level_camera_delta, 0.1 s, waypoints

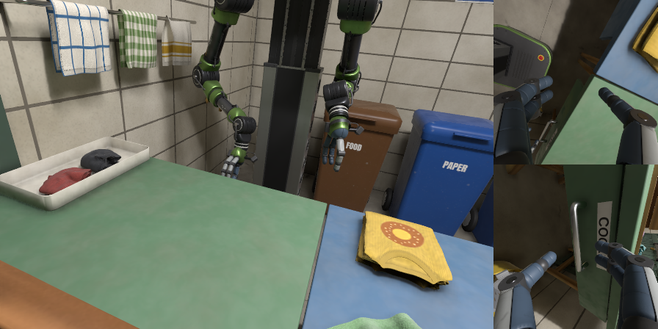R -29 535 977, -29 61 -74, -22 -80 -56, 58, tips 0 -38 145, 12 36 147, -12 37 147. L 314 365 833, 0 98 -18, 1 -18 -98, 69, tips 0 44 145, 12 -42 147, -12 -42 147. Base. Camera 1273, 4 43 90, 100 -8 0

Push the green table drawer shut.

R500460540511500495512t500494500i500507500m500506500 L500500500500502500501t500500500i500500500m500500500 B500500500
